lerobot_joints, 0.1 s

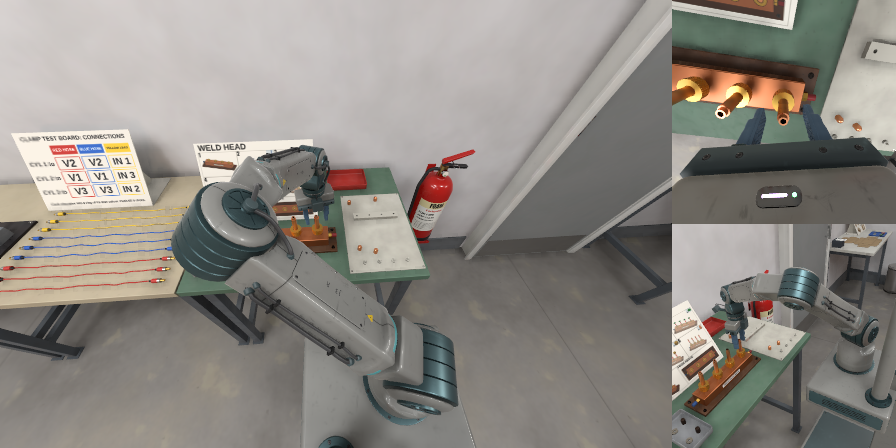R joints -74 49 -74 107 52 66 146, 501 190 122, 1 0 -100, 26 -97 0, 52. Torso joints 497. Base. Head -2 50. Camera 1 147 678, 65 -3 -76, -4 -100 0
{"j1.pos": -73.7, "j2.pos": 49.0, "j3.pos": -73.8, "j4.pos": 107.2, "j5.pos": 52.1, "j6.pos": 66.3, "j7.pos": 145.7, "grip.pos": 47, "t1.pos": 496.7, "forward.pos": 0.0, "left.pos": 0.0, "turn_left.pos": 0.0, "pan.pos": -2.4, "tilt.pos": 49.6}

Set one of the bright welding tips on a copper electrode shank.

{"j1.pos": -75.1, "j2.pos": 46.2, "j3.pos": -77.0, "j4.pos": 105.7, "j5.pos": 48.5, "j6.pos": 69.6, "j7.pos": 143.2, "grip.pos": 47, "t1.pos": 495.7, "forward.pos": 0.0, "left.pos": 0.0, "turn_left.pos": 0.0, "pan.pos": -2.3, "tilt.pos": 49.6}
